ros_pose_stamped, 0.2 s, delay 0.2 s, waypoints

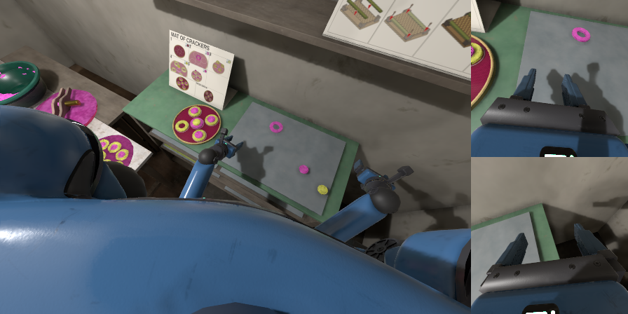R 442 -460 160, 73 -34 -59, -43 -90 0, 94. L 481 117 79, 76 -29 -58, -36 -93 0, 53. Camera 89 15 772, 41 11 -91, 25 -97 0
right_pose: {position: {x: 0.4423, y: -0.4599, z: 0.1596}, orientation: {x: 0.870, y: -0.194, z: 0.443, w: 0.099}}
right_gripper: {position: 0.0940}
left_pose: {position: {x: 0.4814, y: 0.1170, z: 0.0791}, orientation: {x: 0.873, y: -0.162, z: 0.452, w: 0.083}}
left_gripper: {position: 0.0526}

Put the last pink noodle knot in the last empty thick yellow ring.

right_pose: {position: {x: 0.4427, y: -0.4595, z: 0.1595}, orientation: {x: 0.870, y: -0.193, z: 0.443, w: 0.099}}
left_pose: {position: {x: 0.4707, y: 0.0010, z: 0.0791}, orientation: {x: 0.844, y: -0.276, z: 0.438, w: 0.143}}
